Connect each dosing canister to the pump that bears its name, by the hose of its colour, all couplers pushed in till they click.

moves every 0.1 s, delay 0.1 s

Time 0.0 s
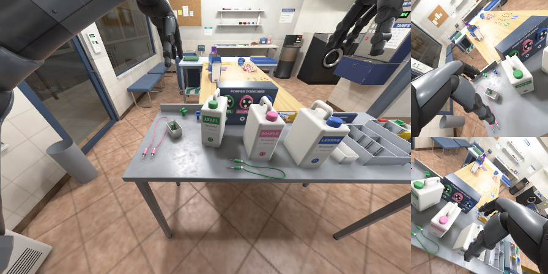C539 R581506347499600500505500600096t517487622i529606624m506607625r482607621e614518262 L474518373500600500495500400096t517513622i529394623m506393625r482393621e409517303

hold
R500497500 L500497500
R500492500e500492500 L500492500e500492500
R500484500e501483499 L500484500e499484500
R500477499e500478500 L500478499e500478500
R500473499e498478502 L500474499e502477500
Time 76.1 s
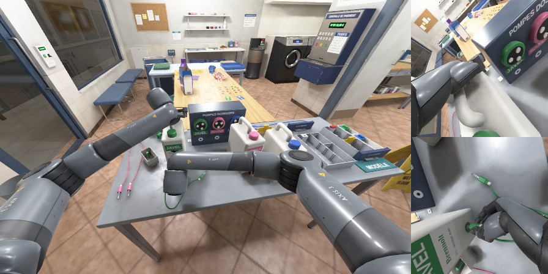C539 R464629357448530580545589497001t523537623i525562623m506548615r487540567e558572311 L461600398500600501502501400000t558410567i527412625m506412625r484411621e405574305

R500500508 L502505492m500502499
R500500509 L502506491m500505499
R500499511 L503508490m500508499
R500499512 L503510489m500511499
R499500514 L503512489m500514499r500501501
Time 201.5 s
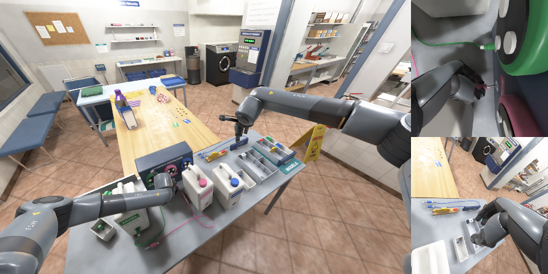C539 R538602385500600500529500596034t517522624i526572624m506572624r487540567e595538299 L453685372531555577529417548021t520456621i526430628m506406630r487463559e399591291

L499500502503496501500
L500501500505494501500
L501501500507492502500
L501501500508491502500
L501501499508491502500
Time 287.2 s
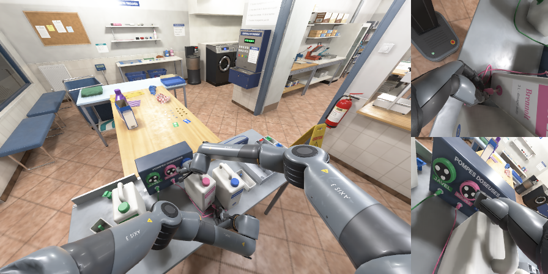C539 R477656366501600499451502587000t558590567i527587624m506588624r484590621e562568311 L514689334474539588539421547000t523468624i524449620m506456570r487459562e468604292

Rr501492501 Lt500487498i499517489
Rr501492499 Lt501482496i499517488
Rr500497498 Lt500488497i499506496
Rr500500498 Lt500494498i500502499
Rr500501498 L500500499t500495498i500501500
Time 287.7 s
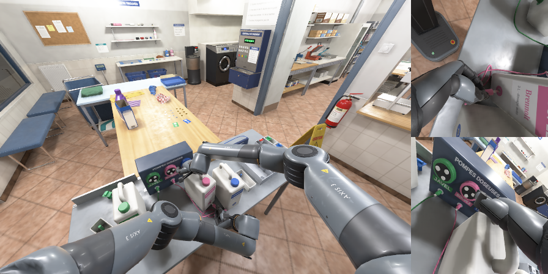C539 R477656366501600499451502587000t558590567i527587624m506588624r484590622e562569311 L514688334474539588539421547000t523467625i523458615m506456570r487459562e468604291

Rr500499498 Lt500496499i500501500
Rr500496498 Li500501500
Rr501493499
Rr501491501
Rr501491502 Li500501499
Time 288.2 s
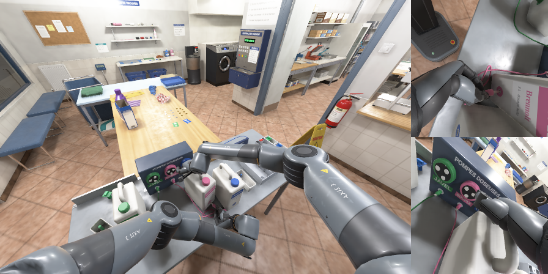C539 R477656366502600498451503587000t558590567i527587624m506588624r483592619e562568311 L514689334474539588539421547000t523468625i523457616m506456570r487459562e468604291

Rr501493503
Rr501492503 L502500498
Rr501490502
Rr501488500
hold
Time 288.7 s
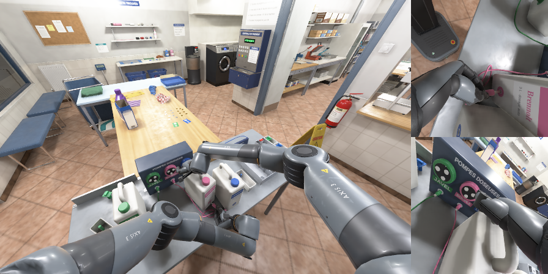C539 R477656366501600499451502587000t558590567i527587624m506588624r483591622e562568311 L514689334474539588539421547000t523468625i523456616m506456570r487459562e468604291

Rr501490499
Rr501492499 L500499500
Rr501493499 L498499501
L498499502e497503498
Rr501492499 L499500501
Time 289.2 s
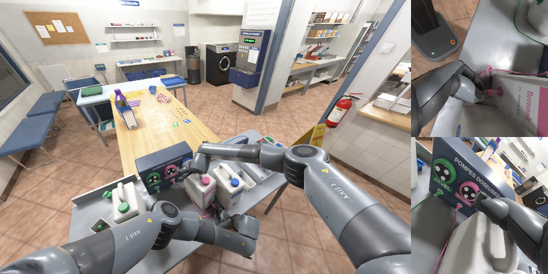C539 R477656366501600499450502587000t558590567i527587624m506588624r483591621e562568311 L514689334474539588539421547000t523468625i523456616m506456570r487459562e468604292

Rr501491499
Rr501489499
Rr501487499
Rr501485499
hold
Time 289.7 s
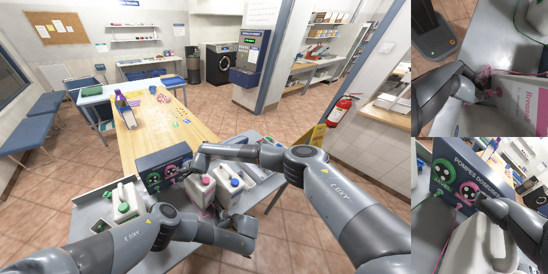C539 R477656366501600498450502587000t558590567i527587624m506588624r483591621e562568311 L513689335474540588539421547000t523468625i523456616m506456570r487459562e467605291

L500499500
Rr501486500
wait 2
Lt501508499i501483508
Rr501485500 Li502481508
Rr501485499 Lt501508499i502480507
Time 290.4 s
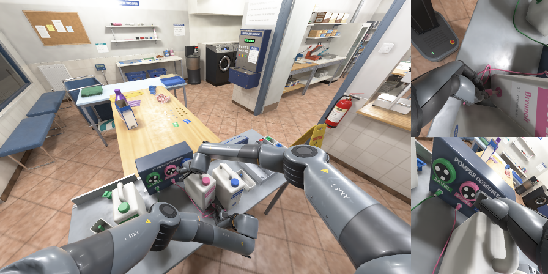C539 R477656366501600499450502587000t558590567i527587624m506588624r484590621e562569311 L513689335474539588539421547000t523468625i524454617m506456570r487459562e467605291

Li501485504
Lt500501500i501494502
Rr501490499 Li500499500
Rr501492500 Li500503499
Rr501493500
Rr500495501
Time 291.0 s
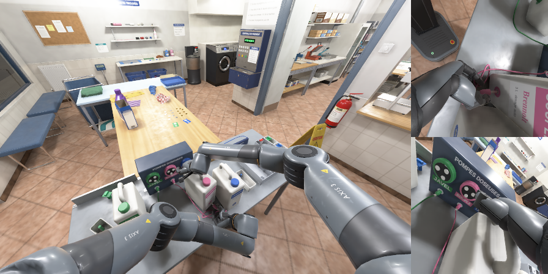C539 R477656366501600499451501587000t558590567i527587624m506588624r484587621e562569311 L513689335474539588539421547014t524476624i525434625m506456570r487459562e467605291

Rr500496501
Rr500497500
Rr500497500
Rr500497499
L501500500500499500500
Rr500496499 L504500501500497500500
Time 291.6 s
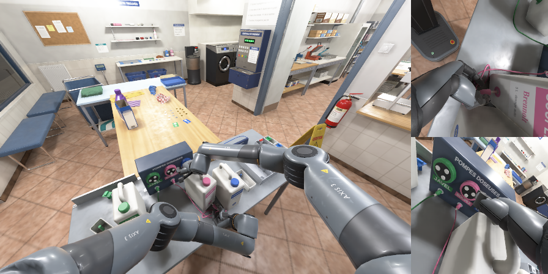C539 R477656366501600499451502587000t558590567i527587624m506588624r484589621e562569311 L513689335474539588539421547014t524476624i525434625m506456570r487459562e467605291

L506501502500496500500
Rr500495500 L505501502500497500500
Rr501495501 L504500501500498500500
Rr501494502
hold
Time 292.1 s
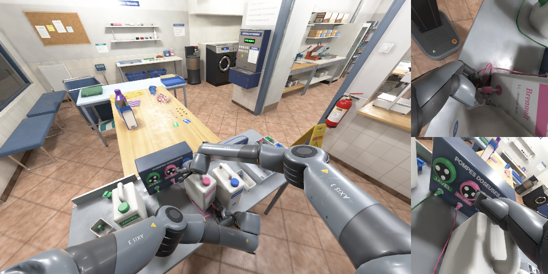C539 R477656366501600499451502587000t558590567i527587624m506588624r484589621e562569311 L515689336469540587537421549014t524476624i525434625m506456570r487459562e472605288

Rr501493502
Rr501493501
Rr501493499
Rr500496498
Rr500498498 L501500500
Rr500498498
hold
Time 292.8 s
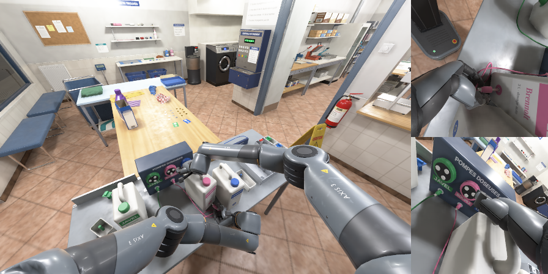C539 R477656366501600499451502587000t558590567i527587624m506588624r484589621e562569311 L515689336469540587537421549014t524476624i525434625m506456570r487459562e472605288

L500500500
Rr500496501
Rr501494502 Lt500496500i500504500
Rr501493503 Lt499490500i499508500
hold
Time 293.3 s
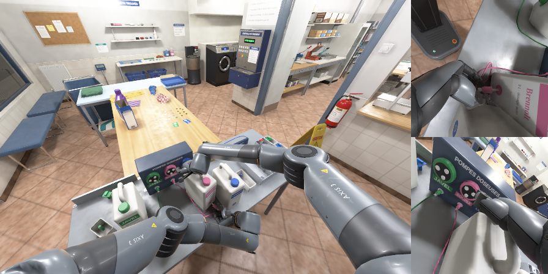C539 R477656366501600499451502587000t558590567i527587624m506588624r484590621e562569311 L515689336469540587537421549009t523472624i525438625m506456570r487459562e472605288

Rr501492502 Lt500493500
Rr501492500 Lt501495500i500504500
Rr501493499 Lt501493499i499506499
Rr500497498 Lt501491498i499508498
Rr500499498 Lt501490497i499510496
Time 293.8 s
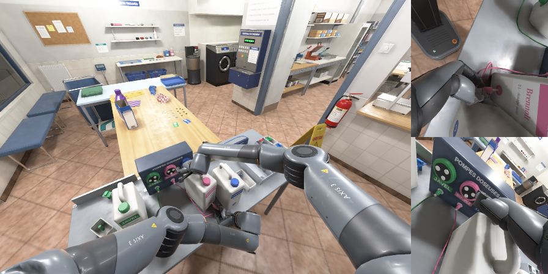C539 R477656366501600499451501587000t558590567i527587624m506588624r484589622e562569311 L515689336469540587537421549002t523467625i525440626m506456570r487459562e472605288

Rr500499498 Lt501489496
Rr500497498 Lt502488495
Rr500495499
Rr501494500
Rr501492502
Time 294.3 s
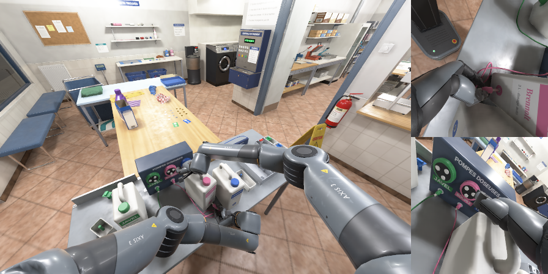C539 R477656366501600498451502587000t558590567i527587624m506588624r483590619e562569311 L515689336469540587537421549001t523466624i525440625m506456570r487459562e472604288

Rr501493503
Rr501494503
Rr501492502 L501499498
L501499497
Rr501491499
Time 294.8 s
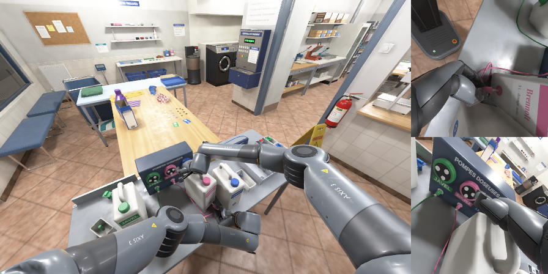C539 R477656366501600499451502587000t558590567i527587624m506588624r484590623e562569311 L515689336469540587537421549001t523465623i525440625m506456570r487459562e472605288

Rr501494499
Rr500497498
Rr500498498
L500499500
Rr500496499 L499498500498499498500
Rr501494499 L499497501496498496500
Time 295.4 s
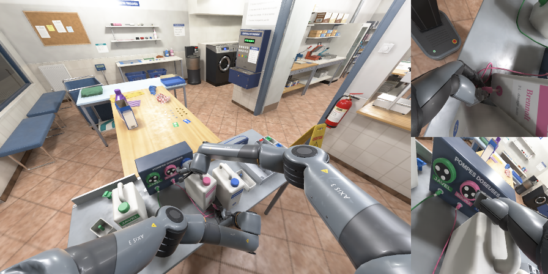C539 R477656366501600498451502587000t558590567i527587624m506588624r483591620e562569311 L515689336469540586536421549001t523465623i525440625m506456570r487459562e472605288

Rr501492500 L499496502497499497500
R502502496r501490501 L498497502498499498500
R503503495r501491502 L499498501
Rr501491502 L499499501
Rr501490502
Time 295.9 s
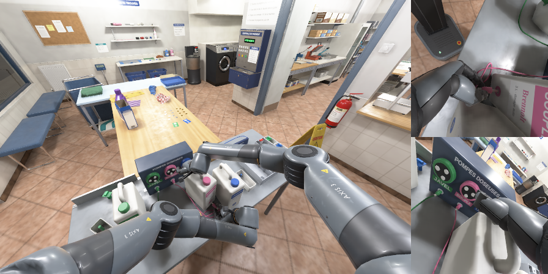C539 R477656366501600498451502587000t558590567i527587624m506588624r483591621e562569311 L515688337470545584532422554001t523465623i525440625m506456570r487459562e468604291

Rr501488501
R504504495r501487500
Rr501488499
Rr501489499 L499499500
R504505494r501490499 L498499501
R505505493 L497499503
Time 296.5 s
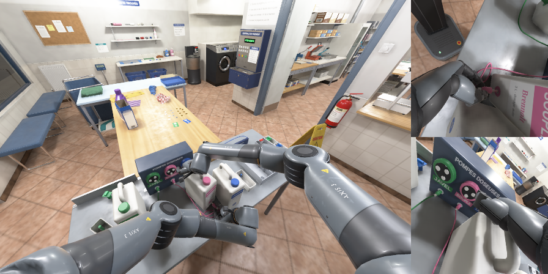C539 R477656366501600499450502587000t558590567i527587624m506588624r483591621e562568311 L514688337470546584532422554001t523465623i525440625m506456570r487459562e468604291

R506506492 L496499505
R507507492r501488499 L495500506t501500501i500503499
R508508492r501487499 L494500508t501501502i500506498
R509509492m500499501r501485500 L493500509t501501502i499509497
R508508493r501485499 L496500506t502498501
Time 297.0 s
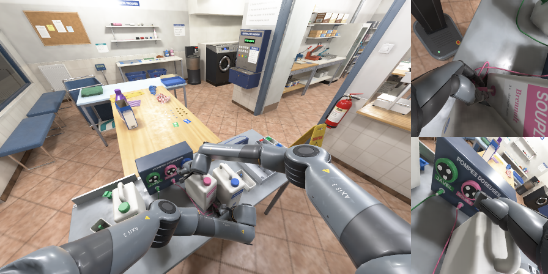C539 R478656365502600498450502586000t558590567i527587624m506588624r483591621e563568311 L513688340470545584532422554004t523468625i525440625m506456570r487459562e467604292

R507509493 L497500505t502494499
R507509494r501485499 Lt502490497
R505508496 L501499500
R502506499m500500499r501486500 L504498495t498500498
R500504500 L506498492t497501498
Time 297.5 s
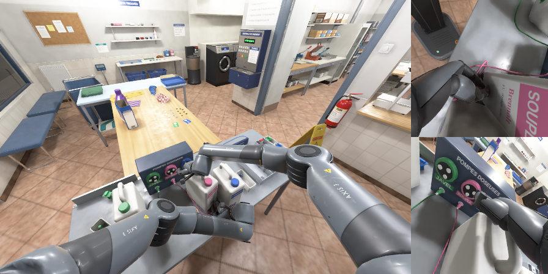C539 R479656365501600499450501587000t558590567i527587624m506587625r484589621e564568311 L512688341470545584532422554000t524464624i524444624m506456570r487459562e466603293

R500503499r501489501 Lt496502498
R501502498r501493501 Lt499502500
Rr500497501 Lt501501501
Rr500501500
Rr500504499 Lt501499501
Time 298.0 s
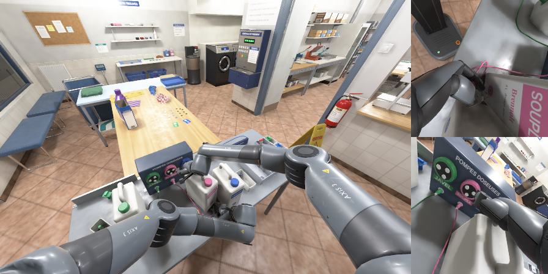C539 R478657365501600499451501587000t558590567i527587624m506587624r484586622e562569311 L513688339469545584532422554000t522466623i524448623m506456570r487459562e466604293

Rr499506499
Rr499507498 L500501501
Rr500503499
Rr500498500
hold
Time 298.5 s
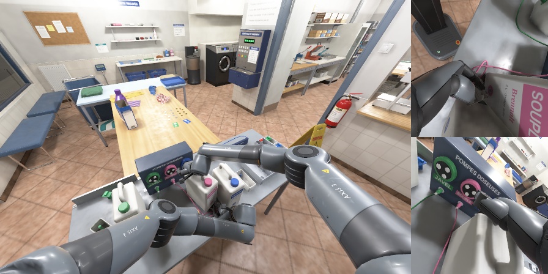C539 R478657365502600498451502587000t558590567i527587624m506587624r483592620e562569311 L513688340470545584532422554000t523465624i524448623m506456570r487459562e467604293

Rr500497501
hold
R498494501 L502494498
R495485504 L504487496
R494472505 L505479494
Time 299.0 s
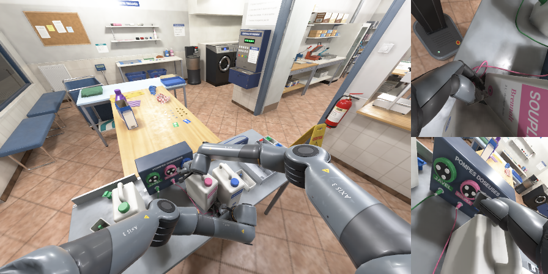C539 R477655365502600498451502587000t558590567i527587624m506587624r484589621e562568311 L513686339470545584532422554000t523465624i524448623m506456570r487459562e466603293

R496462504 L505473493
R497455503 L503467492
R498454502 L501463490500500500500
R499459501 L500463490
R500467500 L499467491
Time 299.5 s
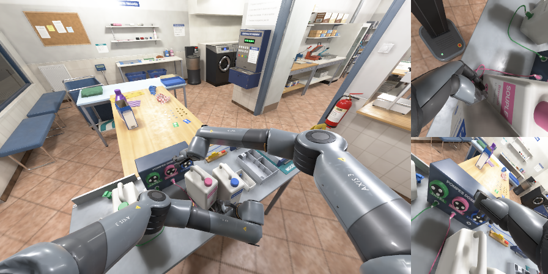C539 R475633367501600499451501587000t558590567i527587624m506587624r484589621e565558313 L515669334470546584532422554000t523465624i524448623m506456570r487459562e460600299

R500480500 L498474493
L498480495
L499488497
L500495499
hold
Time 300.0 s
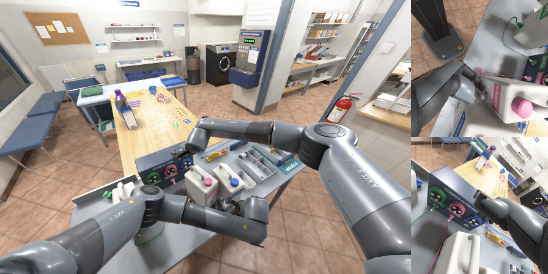C539 R475626367501600499451502587000t558590567i527587624m506587624r484589621e566553313 L514658332470546584532422554000t523465624i524448623m506456570r487459562e455598302

hold
L500500500
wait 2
Rt506497504i500502501m500501501r500499500
Rt520479519i501508501m500505501r501490499
Rt517453539i501511501m500512501r503464484
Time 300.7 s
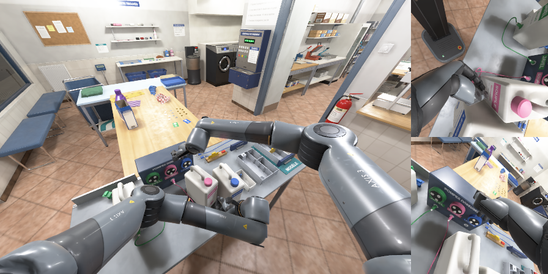C539 R475626367501600499451502587000t561589569i527589625m506588625r484589621e566553313 L514658332470545584532422554000t523465624i524448623m506456570r487459562e455598302

Rt489428550i501515499m500516500r503453460
Rt447421538m500514499r502465454
Rt446440517i501506498r501487466
Rt464466501
Rt487486497r500499494
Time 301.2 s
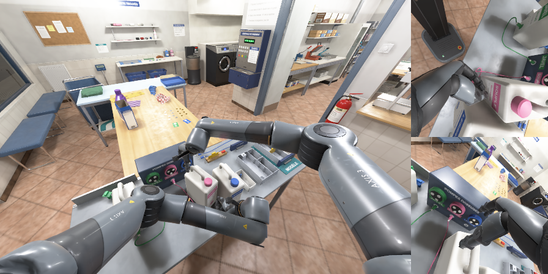C539 R475626367501600499451502587096t525491623i529605623m506606624r487540571e566553313 L514658332470545584532422554000t523465624i524448623m506456570r487459562e455598302

Rt492496498r500500496
R501498500500501500500t494508501i499493501m500497500
R503491500500505500500t496515502i499487502m500491500r500501498
R507484499501509500500t498514502i498484501m500488500
R512486499501515500500i499487500m500488500
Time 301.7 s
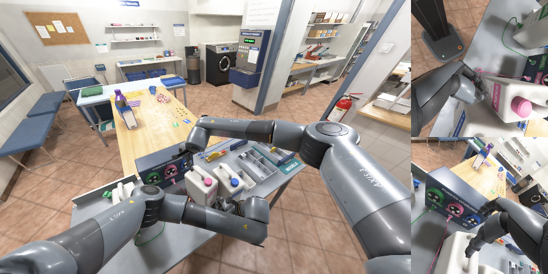C539 R477623367501600499456502590086t517496623i528596625m506601624r487540567e567552313 L514658332470545584532422554000t523465624i524448623m506456570r487459562e455598302

R517492499501520500500t500504500i499489500m500488500
R521498498501525500500i500495500m500488500
R524501498501528500500t500502498i500495500m500490500
R528504498501529500500t500508499m500495500
R531505498501529500500t500503500i500497500
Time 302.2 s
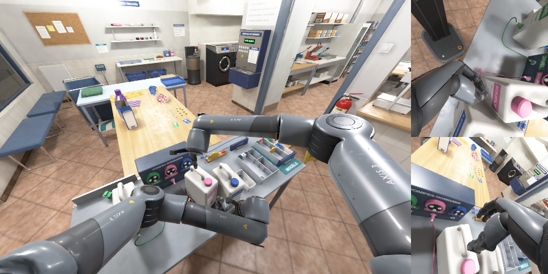C539 R488621366500600500498500600062t517505624i527582625m506583624r487540567e569546312 L514658332470545584532422554000t523465624i524448623m506456570r487459562e455598302

R536504497500529499500t501515500i499491500m500492499r500500498
R540503496500529499500t500503500i500499500m500499500r500499500
R542500496500529499500t500509500i500497500m500496500r500500499
R541498495500529499500t499498500i500504500m500503501r500500501
R538497496499529500500i500503500m500502500
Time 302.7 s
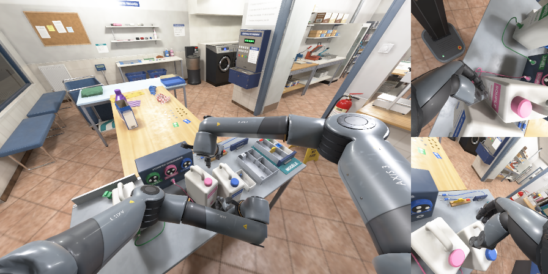C539 R511622364500600501556499583046t517516624i526578625m506579624r487540566e575545311 L514658332470545584532422554000t523465624i524448623m506456570r487459562e455598302

R535498496499527500500
R530500497499524500500
R524504498499520500500
R517508498500514500500e504509499
R511512498500509499500e501510500
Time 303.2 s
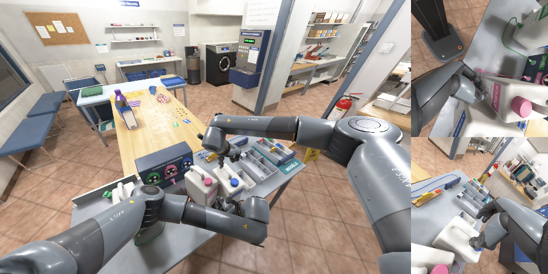C539 R525622363500600500584500555051t517513624i527581625m506581624r487540567e579546309 L514658332470545584532422554000t523465624i524448623m506456570r487459562e455598302

R505509499e499507501
hold
hold
hold
hold
R498510502
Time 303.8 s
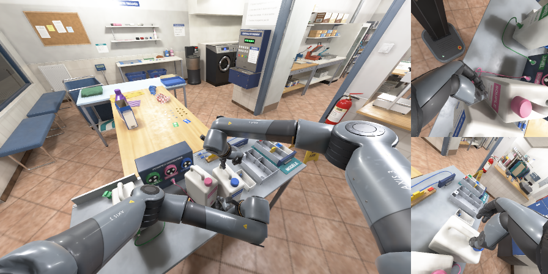C539 R527625362500600500586500551051t517513624i527581625m506581624r487540567e579549309 L514657332470545584532422554000t523465624i524448623m506456570r487459562e455598302

R495521503
R495529503
R495531502
R497527500
R499519500
